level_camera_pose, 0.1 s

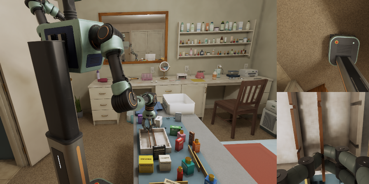R 51 562 913, -7 100 1, -100 -7 -3, 0, tips 0 -8 144, 12 6 146, -12 6 146. L -475 91 1310, 0 100 0, 87 0 -49, 126, tips 0 75 145, 12 -74 147, -12 -74 147. Base. Camera 633, -1 30 95, 100 3 0
R513640478493600501400493497000t500500500i500500500m500500500 L381523577500600500587500451126t500500500i500500500m500500500 B500500500

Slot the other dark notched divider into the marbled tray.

R513642478493600501400493497000t500529481i500474485m500474485 L381523578
